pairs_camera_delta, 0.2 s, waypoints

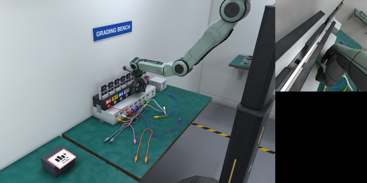R -11 19 1659, -24 95 20, 57 -3 82, 7, tips 22 38 129, 24 76 131, 8 53 89, -13 48 80. Base. Camera 860, 2 -90 -45

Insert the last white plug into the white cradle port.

position x=+10 y=-7 z=-7 rotation rx=+0.7 ry=+0.0 rz=+1.1 grip=-1 thumb thumb_x=+0 thumb_y=+0 thumb_z=+0 index index_x=+0 index_y=+0 index_z=+0 middle middle_x=+0 middle_y=+0 middle_z=-1 ring ring_x=+0 ring_y=+0 ring_z=+0 | base forward=+0 left=+0 turn_left=+0.0
